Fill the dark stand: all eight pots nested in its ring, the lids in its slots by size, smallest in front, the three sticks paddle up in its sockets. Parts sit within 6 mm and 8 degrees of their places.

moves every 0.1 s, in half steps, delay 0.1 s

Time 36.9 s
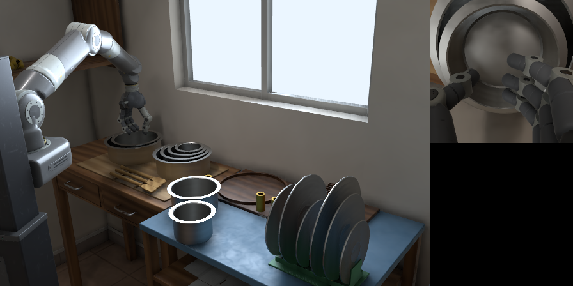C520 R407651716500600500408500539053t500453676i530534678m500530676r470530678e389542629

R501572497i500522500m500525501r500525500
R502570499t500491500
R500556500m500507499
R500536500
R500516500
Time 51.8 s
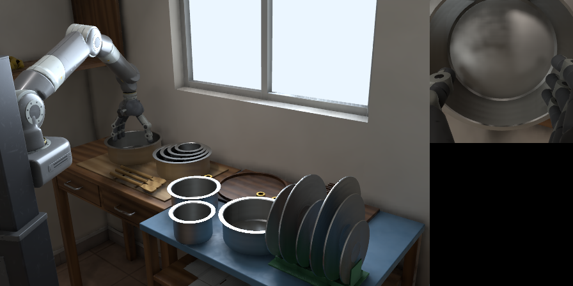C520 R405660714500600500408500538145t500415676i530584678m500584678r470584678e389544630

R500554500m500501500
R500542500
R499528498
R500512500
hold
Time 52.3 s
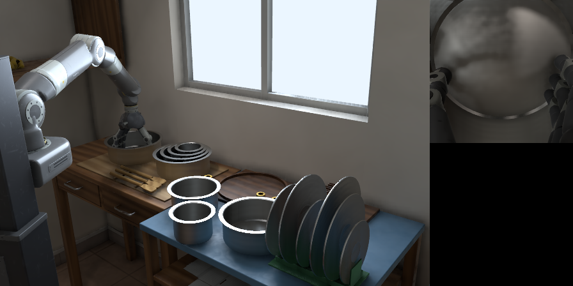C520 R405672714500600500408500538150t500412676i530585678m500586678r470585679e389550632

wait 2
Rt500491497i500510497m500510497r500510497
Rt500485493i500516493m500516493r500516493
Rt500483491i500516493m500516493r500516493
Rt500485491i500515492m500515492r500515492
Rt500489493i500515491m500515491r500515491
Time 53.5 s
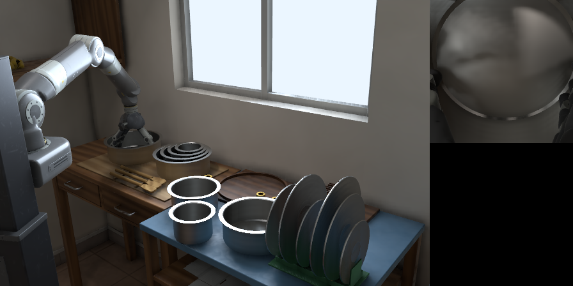C520 R405672714502600499408502538152t500400670i530606669m500611666r470608669e388550632

Rr500514490
Rt500475482
R502498499
R502486499
R502468499
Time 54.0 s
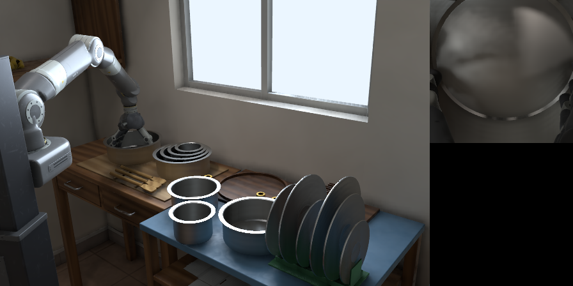C520 R405672714501600499408501538152t500400670i530606669m500611666r470607669e388550632

R502436499
R503406497
R515394488
R530402477
R547424464500506500500
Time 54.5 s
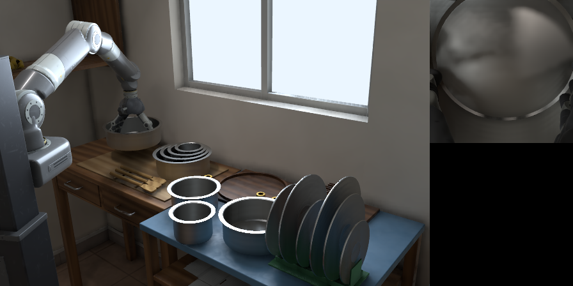C520 R408650711500600500408500538152t500400670i530606669m500611666r470607669e390535625

R560446453500514500500
R571468443498520501500
R581484435498522501500
R586494431498520501500e527474469
R586494431500518500500e527478469
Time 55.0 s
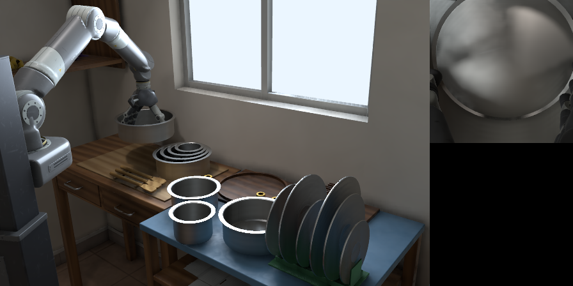C520 R428643696500600500415500553152t500400670i530606669m500611666r470607669e397524616

R582496433499518498500e531482468
R584496432497518499500e534486469
R585496434498518501500e534490471
R585496434500518500500
R584496432499518498500
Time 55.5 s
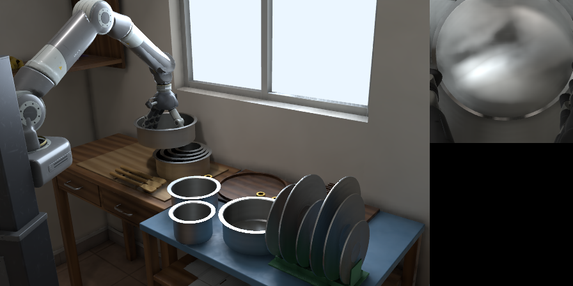C520 R451643677500600500426500567152t500400670i530606669m500611666r470607669e406521607

R584496432499518498500
R584496432500518500500
R584496432500516500500
R584496432500516500500
R584496432497518499500
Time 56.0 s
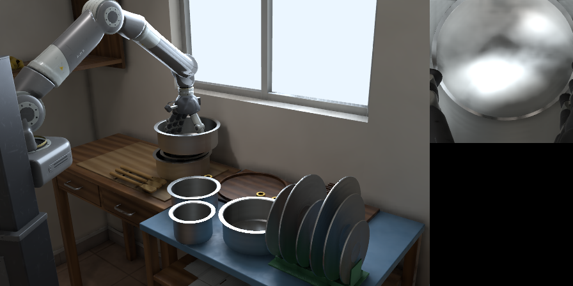C520 R475642659500600499438501578152t500400670i530606669m500611666r470607669e416521599

R584496432497518499500
R583496435500518500500
R584496432502518499500
R586496431499518498500
R584496432499518498500
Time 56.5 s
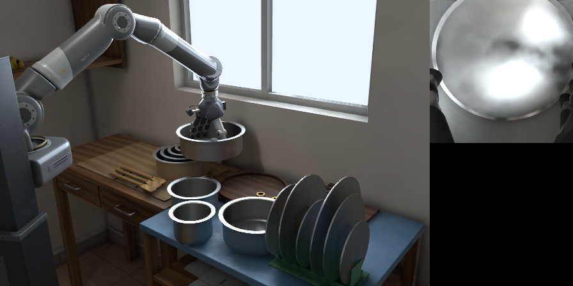C520 R498642640500600499452501588152t500400670i530606669m500611666r470607669e427526592

R583496435499518498500
R584498432500520500500
R582500433500520500500
R571508443499520498500
R558520454499518498500
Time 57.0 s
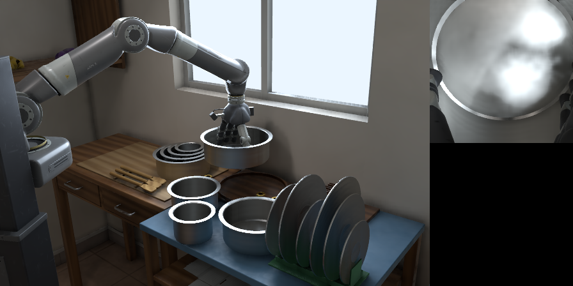C520 R520644622500600498470502595152t500400670i530606669m500611666r470607669e438536585

R546540462
R541558466
R528570477
R513572489501500497500
R503556497
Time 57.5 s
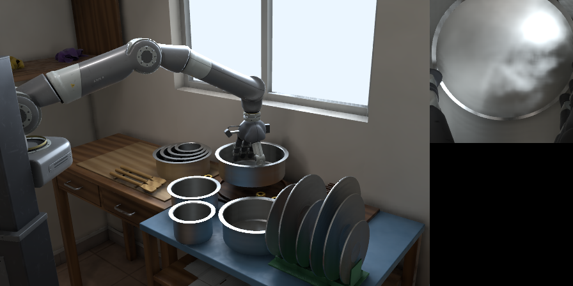C520 R530661615500600498474502596152t500400670i530606669m500611666r470607669e446552583

R500534500
R499514503
R498502501500500500500
hold
hold
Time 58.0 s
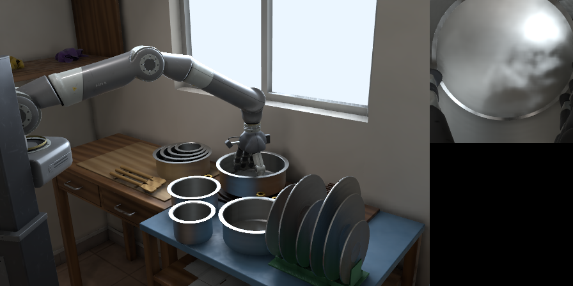C520 R530666615501600498474502597152t500400670i530606669m500611666r470607669e446555583

hold
hold
R498494501
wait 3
R498508501
R498520501
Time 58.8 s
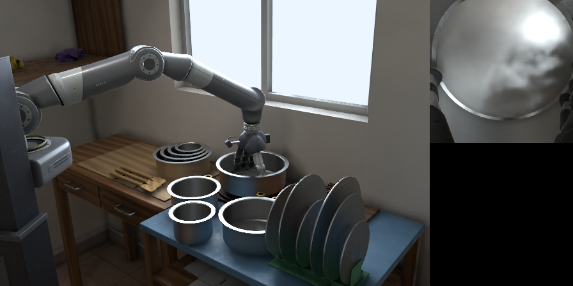C520 R530666615501600498474502597152t500400670i530606669m500611666r470607669e446555583

R498522501
R500516500
R499508498
hold
hold
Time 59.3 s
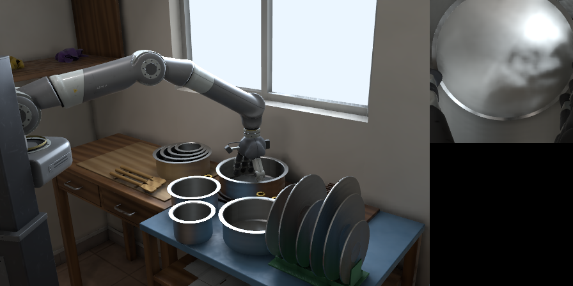C520 R530671615501600498474502597152t500400670i530606669m500611666r470607669e447558583

R498496501
Rt500505503i500479509m500475512r500478509
Rt500514507i500481509m500477512r500480510
Rt500523511i500478511m500475513r500478511
R499504498t500529510i500484506m500482507r500484507
Rt500522506i500489504r500489504
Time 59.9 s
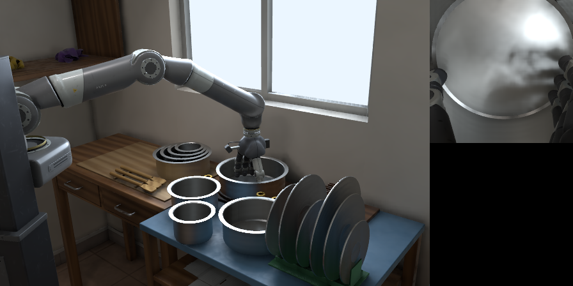C520 R530671615501600498474502597151t500414677i530586679m500588679r470587679e447558583

Rt500495499i500503499m500502499r500503499
Rt500496499i500502499m500502499r500501499
R500498500t500488496i500506498m500506498r500506498
R500486500t500501500i500499500m500499500r500500499
R500470500t500493497i500502498m500502498r500502498
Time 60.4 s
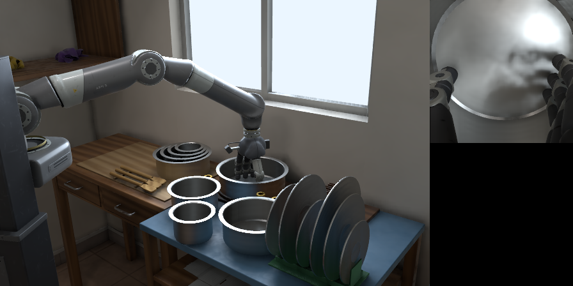C520 R530671615501600498474502597143t500418679i530584680m500584680r470584680e447557583

R498444501
R498424501
R497408503
R490412508i500501500
R479436520498496501500
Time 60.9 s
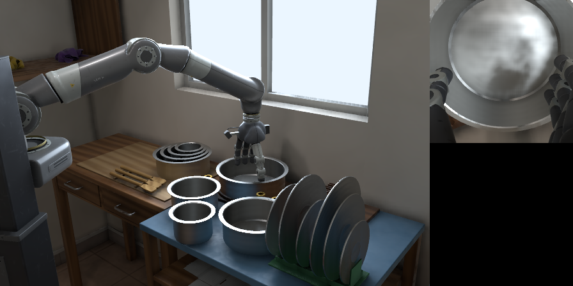C520 R529652615501600498474502597149t500413676i530585678m500586678r470585678e443544582

R465462534496490499500
R447486553494484500500
R432494566493480498500
R425500571492478496500
R424500572494478496500
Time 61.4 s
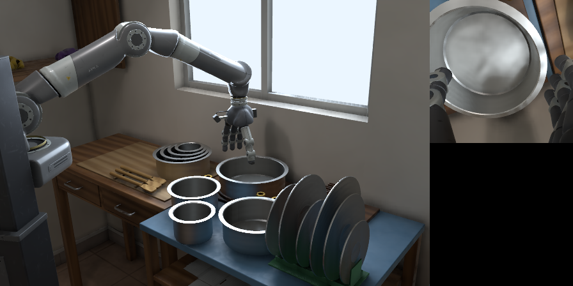C520 R516645628503600494461506592150t500412676i530586678m500586678r470585678e433534590

R424500572495478498500
R424500574493478498500
R424500574493478498500
R424500572495480498500
R429498568494480496500
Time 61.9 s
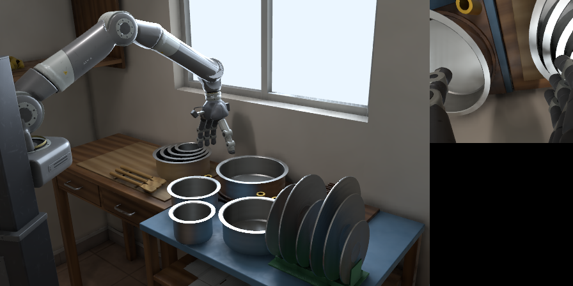C520 R495645648508599490443513581150t500412676i530586678m500586678r470585678e421529601

R437500561495482498500
R453500546497488499500
R473500526497492499500
R489500510
hold
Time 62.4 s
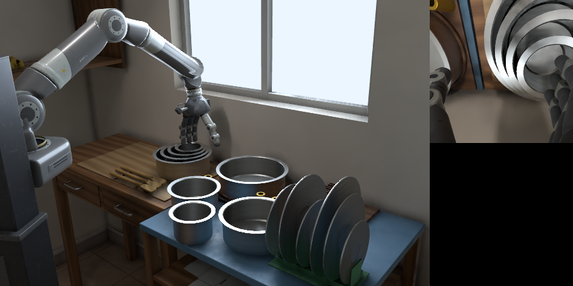C520 R482645660512598487434518573150t500412676i530586678m500586678r470585678e415528607

hold
hold
hold
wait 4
Rt500490497i500497500m500492502r500496500
Rt500485493m500490502
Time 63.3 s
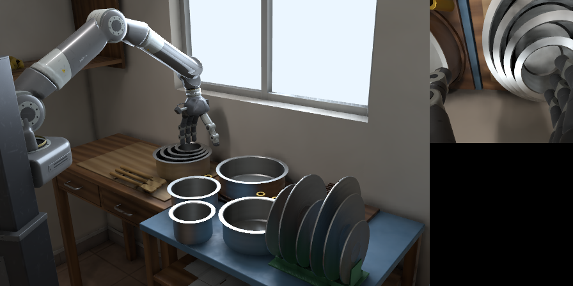C520 R482645660512599487434517573150t500412676i530586678m500586678r470585678e415528607

Rt500482491i500497500m500490502r500496500
Rt500485491i500497500m500492501
Rt500489493i500498500m500493500
Rt500492495m500494500
Rm500494500
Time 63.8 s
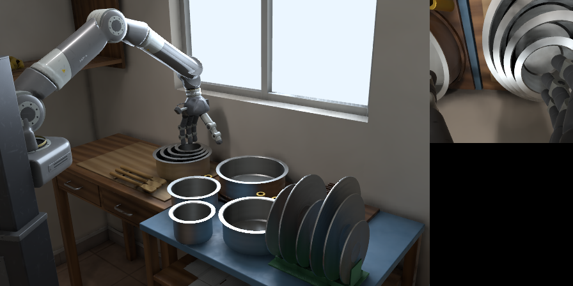C520 R482645660512599487434517573152t500391666i530580678m500571680r470580678e415528607

Rm500494500
Rt500499499
Rm500495499
Rm500496499
Rm500496499
R500502500m500496499
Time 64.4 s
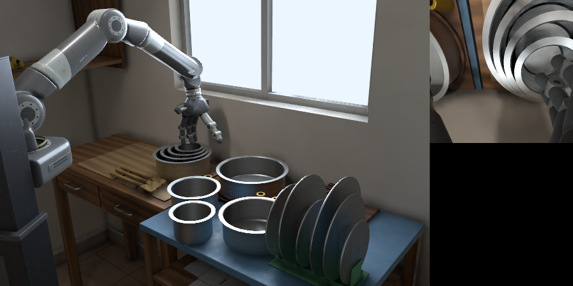C520 R482645660512599487434517573150t500387663i530580678m500561679r470580678e415528607

R500514500
R500528500
R500546500e503524514
R500558500
R499552498
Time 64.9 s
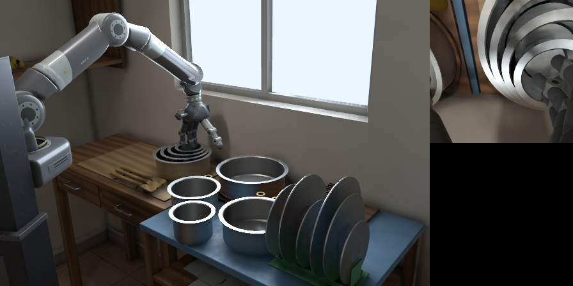C520 R482654660511599487434517573148t500387663i530580678m500558678r470580678e416533609

R502534499
R502516499
R500504500
hold
hold
Ri500501502m500488500r500500502
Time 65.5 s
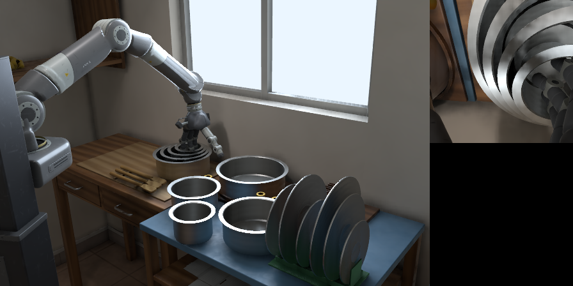C520 R482659660512599487434517573148t500387663i530580678m500558678r470580678e417536610

Ri500510497m500486500r500510497
Ri500516494m500484499r500516494
Ri500516494m500484498r500516494
Ri500516493m500485498r500516493
Ri500515492m500485497r500515492
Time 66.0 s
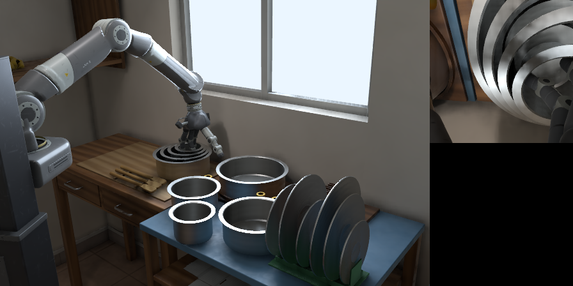C520 R482659660512599487434517573130t500387663i530597674m500540677r470595674e417536610

Ri500515492m500485497r500515492
Ri500515491r500515491
Ri500515491r500515491
Ri500515491r500515491
Ri500515491r500515491
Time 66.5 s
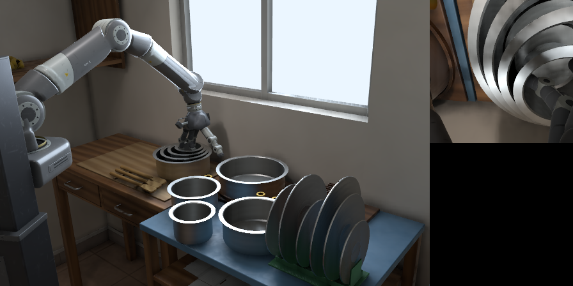C520 R482659660512598487434518573133t500387663i530603671m500543677r470601671e417536610

Ri500515491
R498498501
R498486501
R500468500
R502438499
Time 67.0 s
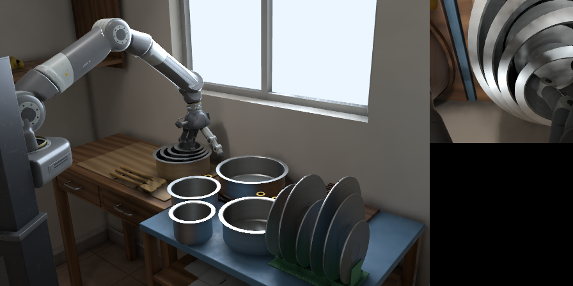C520 R482657660512598487434518573136t500387663i530606670m500546678r470603670e416534610

R500414500
R493400505
R482402510501498502500
R461428529500492500500
R440460547498486501500
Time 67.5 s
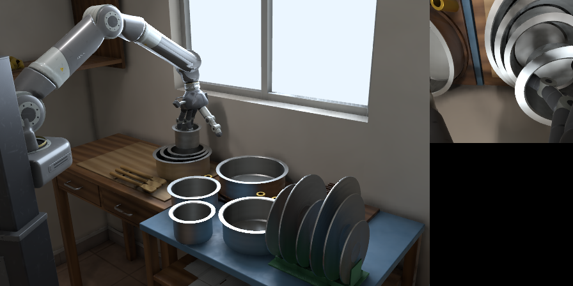C520 R480634662512598488433517572136t500387663i530606670m500546678r470604670e410522605

R421486560498484501500
R417496565499484498500
R413500565499482498500
R411498567500482500500
R413500567501482502500
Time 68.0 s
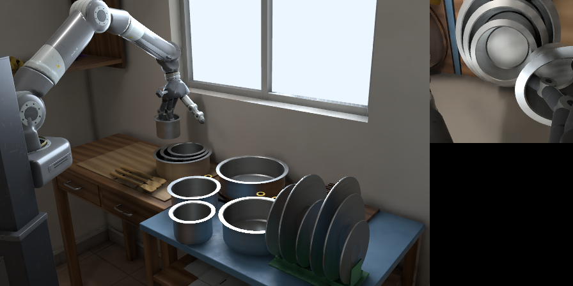C520 R458631678515598488422519560136t500387663i530606670m500546678r470604670e399521612

R413500567500482500500
R413498567500482500500
R411498567500482500500
R413498567500482500500
R415500564500482500500
